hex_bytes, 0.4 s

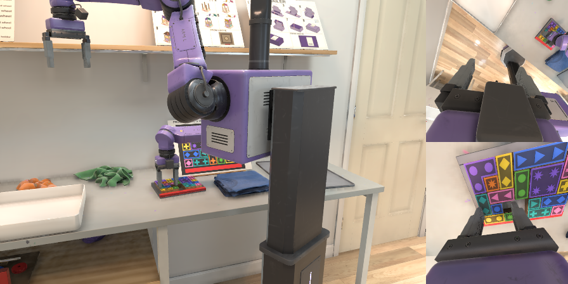R -194 484 1253, 0 100 0, 91 1 42, 60. L -429 -13 948, 0 100 0, 72 0 69, 94. Base. Camera 526, 0 23 97, 100 0 0

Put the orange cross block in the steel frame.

7D7A9166F7F18159345B9800800800800800800000800800800
